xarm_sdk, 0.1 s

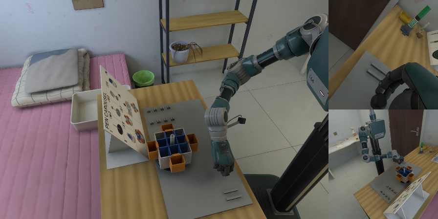R 382 130 68, 0 1 -100, -25 97 1, 20, tips 15 28 124, 24 63 126, 6 62 125, -9 40 61, -20 40 55. Base. Camera 593 612 884, 3 -71 -71, -100 -2 -2
arm.set_servo_cartesian([381.5, 129.9, 68.1, 179.4, 0.4, -165.5])
arm.set_gripper_position(178)
arm.move_thumb(15.2, 27.5, 124.2)
arm.move_index(24.1, 63.0, 125.7)
arm.move_middle(6.2, 62.1, 125.3)
arm.move_ring(-9.4, 40.4, 60.6)
arm.move_little(-20.5, 39.8, 54.5)
base.move(0.0, 0.0, 0.0)

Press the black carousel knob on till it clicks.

arm.set_servo_cartesian([418.1, 114.6, 103.7, 179.4, 0.3, -165.5])
arm.set_gripper_position(45)
arm.move_thumb(16.3, 45.8, 119.1)
arm.move_index(21.9, 52.1, 122.5)
arm.move_middle(5.5, 53.2, 122.0)
arm.move_ring(-10.0, 40.8, 58.0)
arm.move_little(-20.4, 39.5, 53.3)
base.move(0.0, 0.1, 0.0)
